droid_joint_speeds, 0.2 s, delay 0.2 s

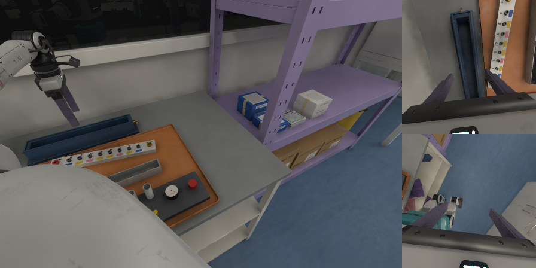R joints 4 133 28 108 -39 100 -148, 307 -317 405, 0 0 -100, 0 -100 0, 128. L joints 124 96 -112 49 -100 96 -69, 234 782 138, -1 1 -100, -38 -93 0, 96. Torso joints 355. Base. Head 40 42. Camera 134 54 531, 57 48 -67, 64 -77 0

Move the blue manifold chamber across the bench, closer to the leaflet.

[0.00, -0.01, -0.01, 0.02, -0.01, -0.01, 0.01, 0.00, -0.44, -0.09, -0.58, -0.09, 0.73, -0.72, -0.02, 0.25, 0.005, 0.000, 0.000, 0.00, 0.00, 0.00]
